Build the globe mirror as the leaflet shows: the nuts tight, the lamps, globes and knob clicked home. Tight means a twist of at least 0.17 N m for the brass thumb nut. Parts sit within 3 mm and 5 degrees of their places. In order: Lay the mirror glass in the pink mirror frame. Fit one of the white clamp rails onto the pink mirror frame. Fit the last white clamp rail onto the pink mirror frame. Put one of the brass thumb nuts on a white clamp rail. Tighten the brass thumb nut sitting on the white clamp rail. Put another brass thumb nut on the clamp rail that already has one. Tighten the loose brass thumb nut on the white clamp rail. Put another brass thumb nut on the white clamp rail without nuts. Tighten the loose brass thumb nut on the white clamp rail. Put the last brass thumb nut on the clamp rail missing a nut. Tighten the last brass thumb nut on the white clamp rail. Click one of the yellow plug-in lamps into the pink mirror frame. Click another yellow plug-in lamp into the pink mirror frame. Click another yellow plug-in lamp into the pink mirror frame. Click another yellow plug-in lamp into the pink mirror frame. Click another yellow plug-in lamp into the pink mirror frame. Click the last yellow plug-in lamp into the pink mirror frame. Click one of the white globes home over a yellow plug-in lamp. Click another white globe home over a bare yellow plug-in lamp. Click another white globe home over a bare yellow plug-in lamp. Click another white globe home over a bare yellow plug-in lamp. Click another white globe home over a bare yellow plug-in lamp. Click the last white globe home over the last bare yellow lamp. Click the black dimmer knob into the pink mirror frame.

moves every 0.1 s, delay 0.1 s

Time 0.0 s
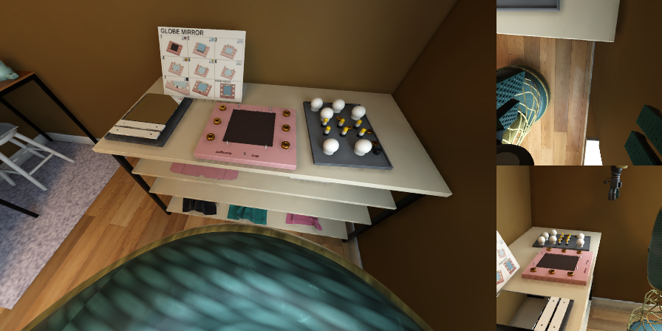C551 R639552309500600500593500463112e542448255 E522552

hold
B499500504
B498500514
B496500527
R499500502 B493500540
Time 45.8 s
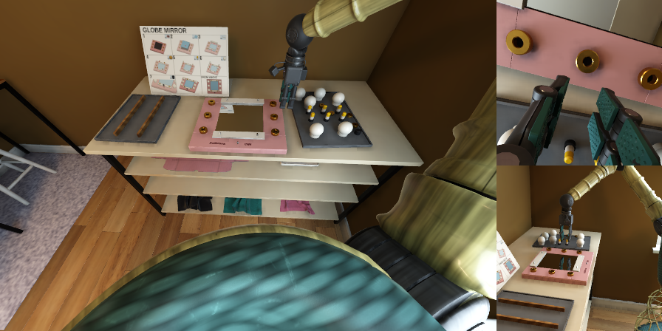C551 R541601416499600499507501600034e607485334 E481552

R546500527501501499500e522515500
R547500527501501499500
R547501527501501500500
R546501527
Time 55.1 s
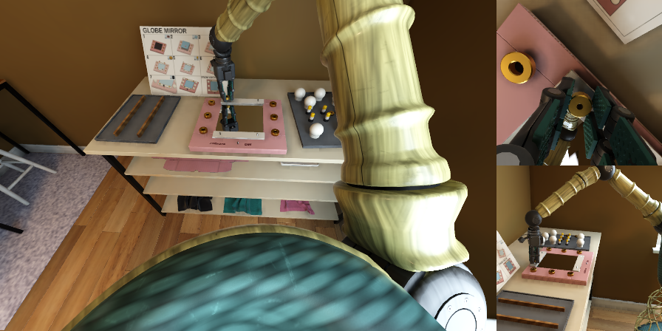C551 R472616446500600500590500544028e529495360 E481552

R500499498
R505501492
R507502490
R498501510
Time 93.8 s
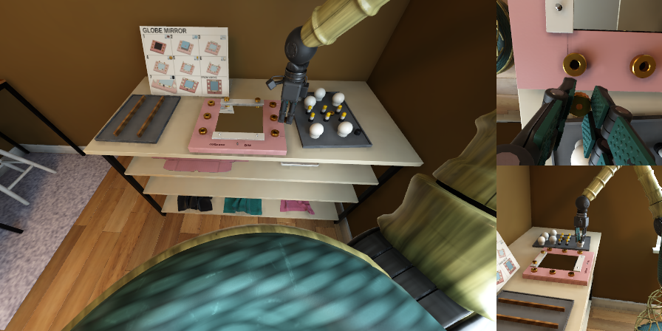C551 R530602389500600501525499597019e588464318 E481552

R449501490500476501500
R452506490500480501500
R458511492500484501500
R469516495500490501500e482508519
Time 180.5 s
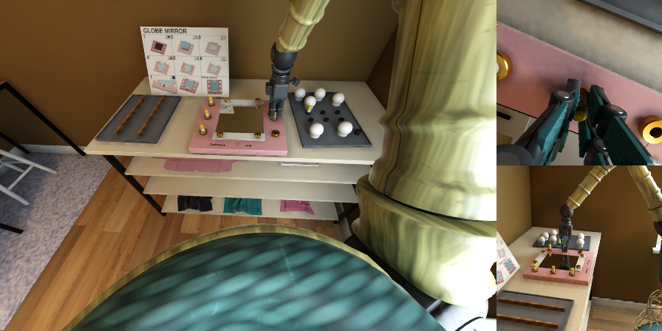C551 R526615413500600501508501400011e541468335 E481552

hold
R501505500
R500499500
R500498500e503499499
hold
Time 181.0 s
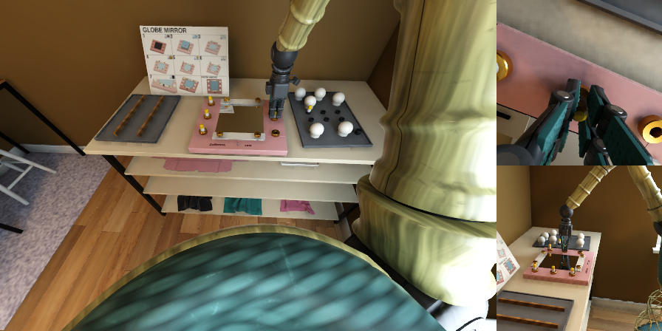C551 R526614413500600500508500400011e541467333 E481552

hold
R500497500500500500516
hold
hold
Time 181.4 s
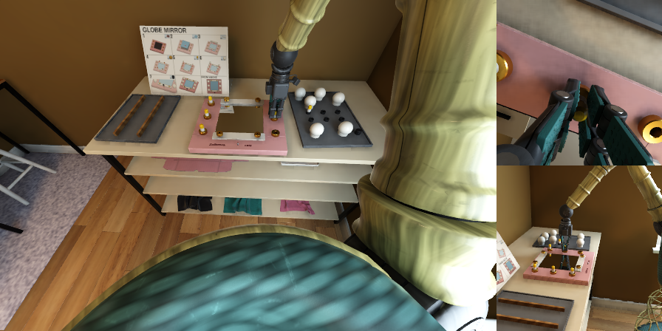C551 R526614413500600501508501400025e542467333 E481552

hold
R500499500
R500489500
R501477500
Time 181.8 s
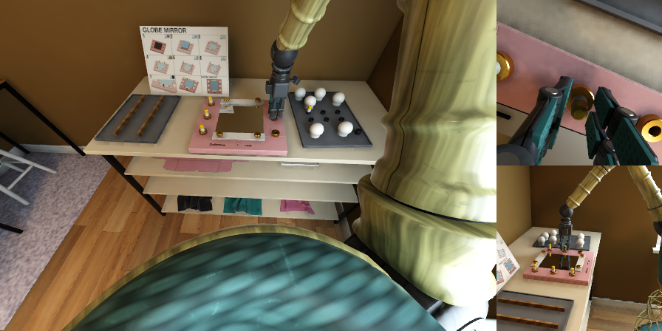C551 R526614413500600500508500400027e542467333 E481552

R504468501500496500500
R509467503500490500496
R517480507500483500500
R524493510500477500500e538503504
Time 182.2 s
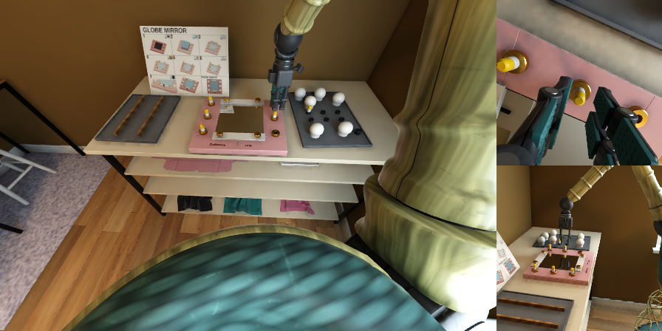C551 R528602414500600501515501401025e546462327 E481552

R528501511500472499500e545508509
R531501511500470499500
R531499512500469500500
R531499512500469500500
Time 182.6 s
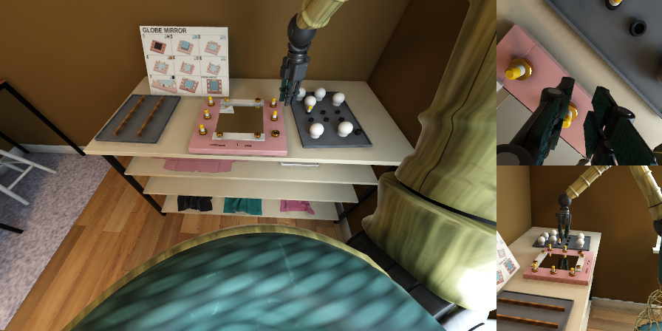C551 R540600418500600500552500415023e564465329 E481552

R531500512500469499500
R530500512501470499500
R528500511501472500500e542517503
R527501510500474500500e539518503
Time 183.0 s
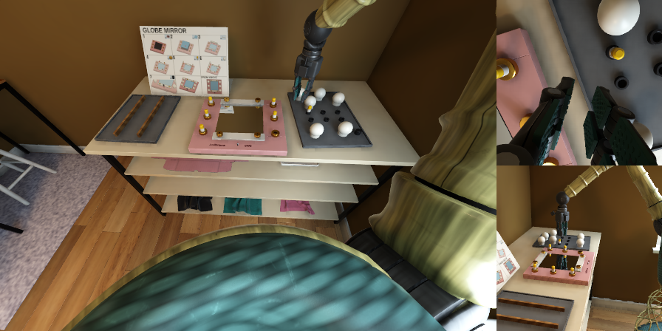C551 R553600423500600500585500447023e583471331 E481552

R526506510500478499500e531517504
R523510509500483499500
R519513507500491500500
R515513505500497500500
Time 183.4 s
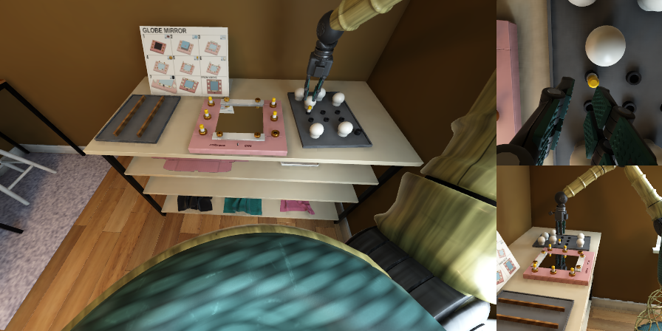C551 R564603428500600500598500479023e598479333 E481552

R508508503
R501503501
hold
hold
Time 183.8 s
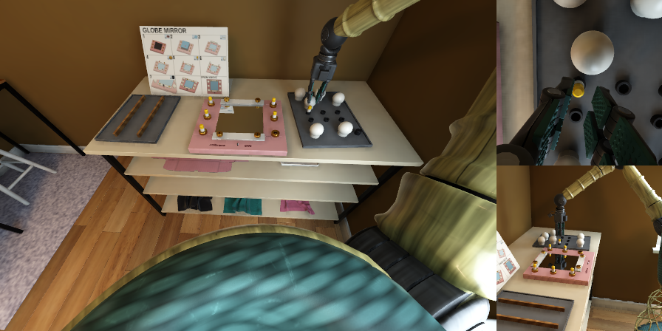C551 R569606430500600500598500481023e600482335 E481552

hold
hold
R499499499
hold
R499499499
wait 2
R499503500500504500500
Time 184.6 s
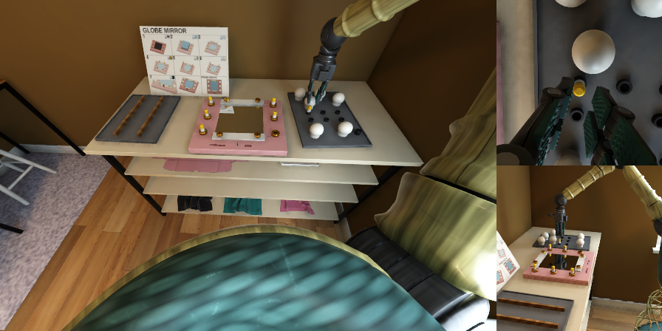C551 R568606429500600500598500481023e600482334 E481552

R498507501500507500500
R498515501500506500500
R499521500
R500524500501501500500e499509510
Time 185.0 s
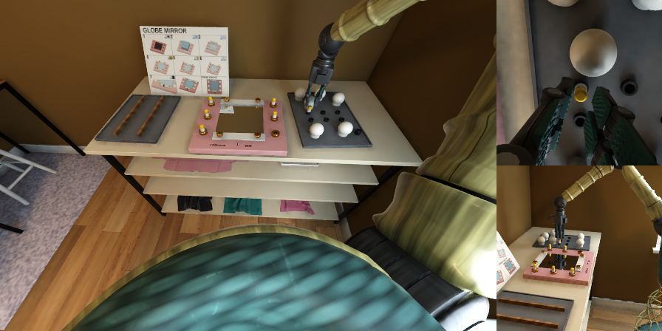C551 R568612430500600500596500474023e598483338 E481552

R500523500e500510510
R500515500e500506507
R499506499e499503504
R499501499e500501501
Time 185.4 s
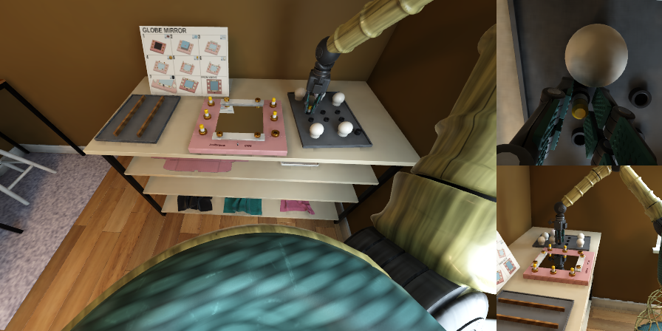C551 R568620430500600500596500473023e597486340 E481552

hold
R500499500
R500499500500500500476
hold
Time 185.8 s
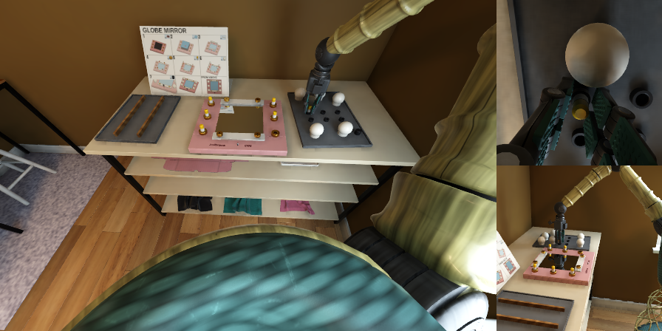C551 R568620430500600500596500473023e597486341 E481552

hold
hold
R499498499
R499488499
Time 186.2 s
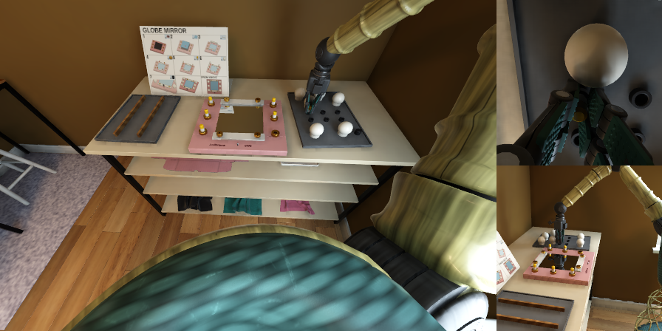C551 R568619430500600500596500473012e597486341 E481552

R499475499
R499462499
R496457496e502484480
R485464487e497482480
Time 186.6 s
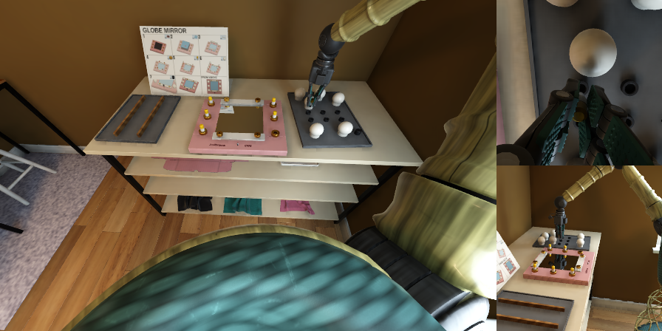C551 R567605429500600501596501473012e598480334 E481552

R473477476e489480482
R464489470e484481484
R461495467e482483487
R461499466e481484488
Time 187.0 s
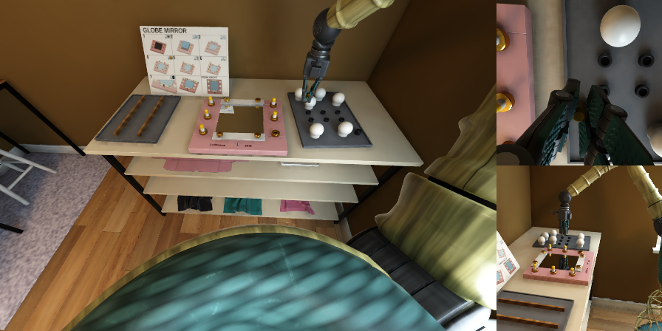C551 R554599417500600501596500473012e592471326 E481552

R461500467e481485489
R461500466e480486490
R461501467e479487490
R465509470e479491496
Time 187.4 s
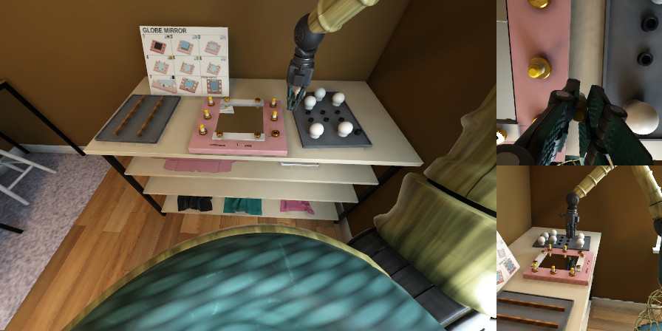C551 R539599404500600501596500473012e585466322 E481552

R470519474e479496503
R479524482e482501509
R487522489e487504511
R494513495
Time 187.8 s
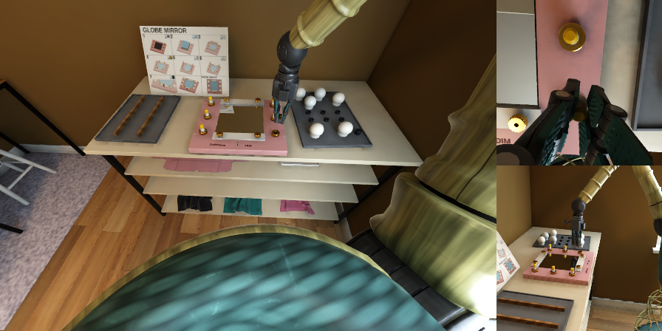C551 R528608394500600500596500473012e574464324 E481552

hold
hold
hold
R497502491
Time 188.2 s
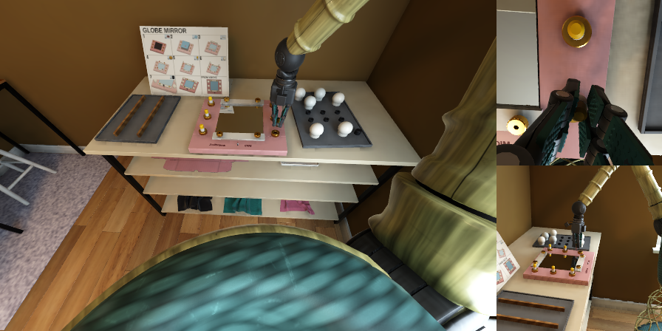C551 R527609394500600500596500473012e573464325 E481552

R494503483
R494502484
R496501491
R499503496
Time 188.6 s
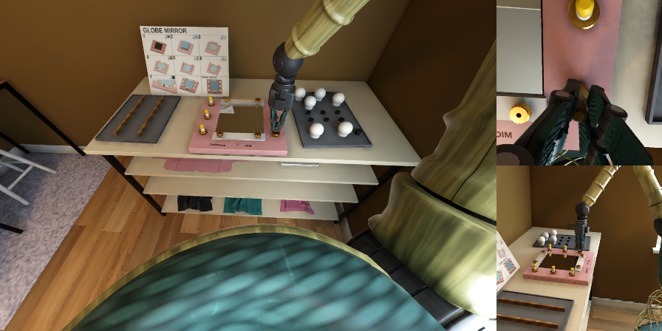C551 R525610388500600501596500473012e571462323 E481552

R500505499
R500507500
R500508500
R500511500
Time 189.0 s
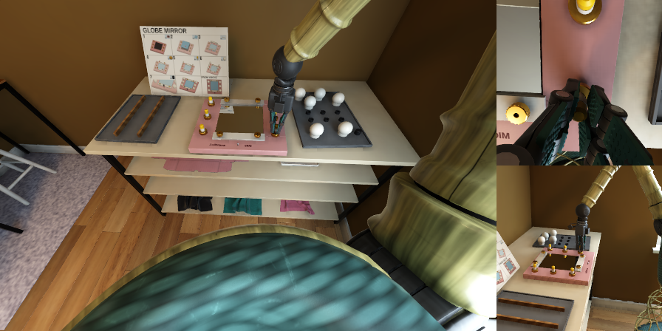C551 R525612388500600501596500473012e570463324 E481552

R500515501
R500513502
R500512501
hold
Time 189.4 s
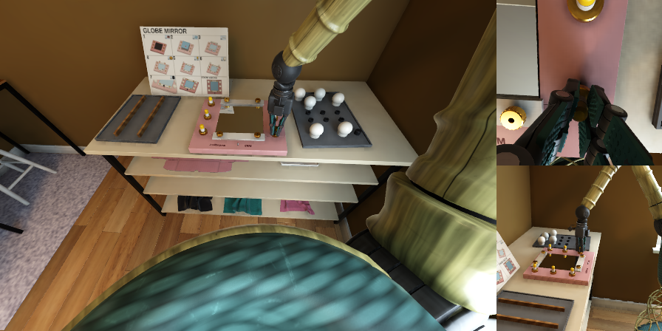C551 R525615388500600501596500473012e568464327 E481552

R500513501
hold
hold
R500505501e503503503
R500499500
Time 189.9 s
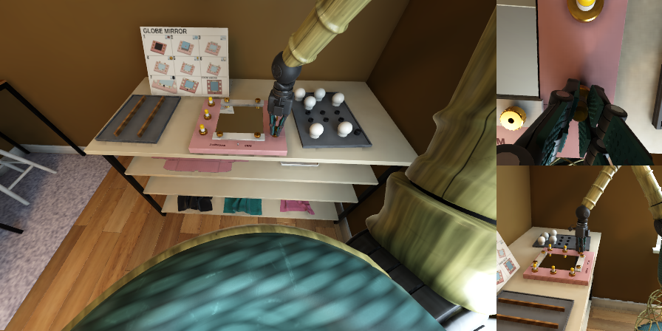C551 R525615388500600501596500473012e568464326 E481552

R500498500
hold
hold
R500497500500500500516
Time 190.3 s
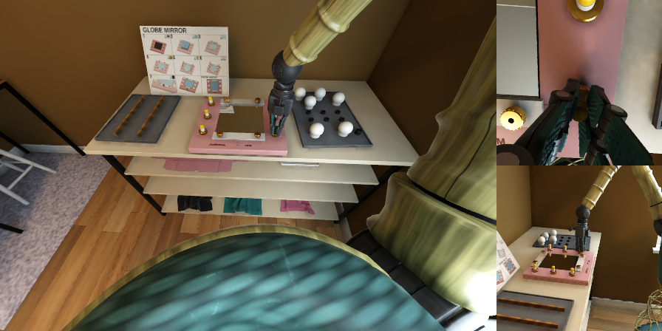C551 R525615388500600500596500473012e569463325 E481552

hold
hold
hold
R500494500
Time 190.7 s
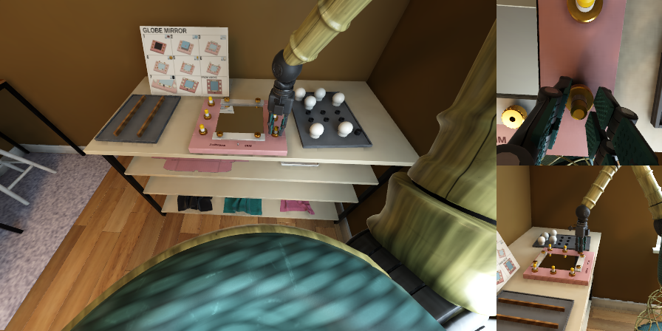C551 R525614388500600501596500473028e569463325 E481552

R499482500
R501469501
R504459505e520491476
R512463514500500500538
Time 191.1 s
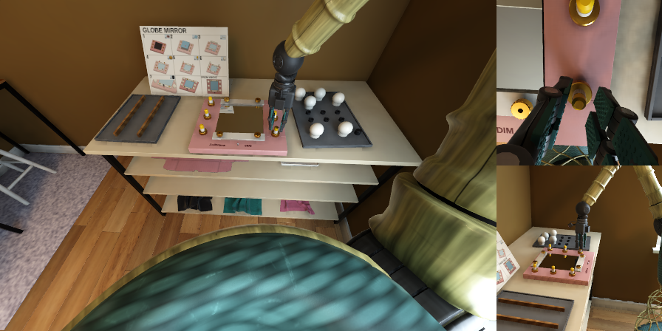C551 R525607388500600501596500473028e572461320 E481552

R524479527499500500500
R532493537
R534500541e520515517
R534500540e519516518
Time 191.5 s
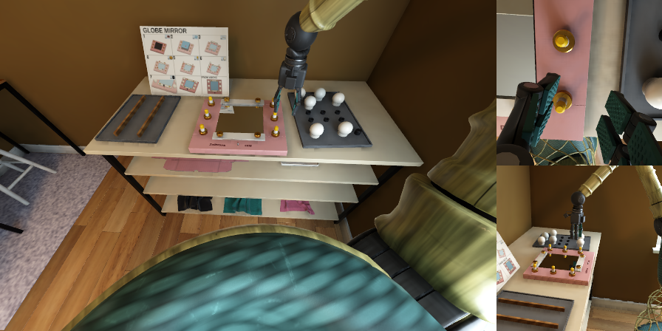C551 R536596401500600500596500473066e584464320 E481552

R534500539e517517517
R534501540e515517517
R534501540e514518518
R534500539e513518518
